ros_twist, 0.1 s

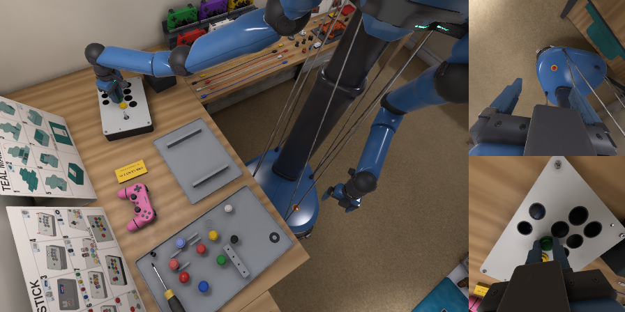R 244 -793 850, 0 0 -100, -99 -10 0, 24. L 180 215 734, 0 0 -100, 0 -100 0, 94. Base. Camera 709 -82 1734, -45 -15 -88, -45 89 8

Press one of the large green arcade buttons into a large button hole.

right_twist: {linear: {x: -0.001, y: 0.004, z: 0.001}, angular: {x: 0.00, y: 0.00, z: 0.00}}
right_gripper: {position: 0.039}
left_twist: {linear: {x: 0.000, y: 0.000, z: 0.000}, angular: {x: 0.00, y: 0.00, z: 0.00}}
left_gripper: {position: 0.094}
cmd_vel: {linear: {x: 0.000, y: 0.000}, angular: {z: 0.00}}
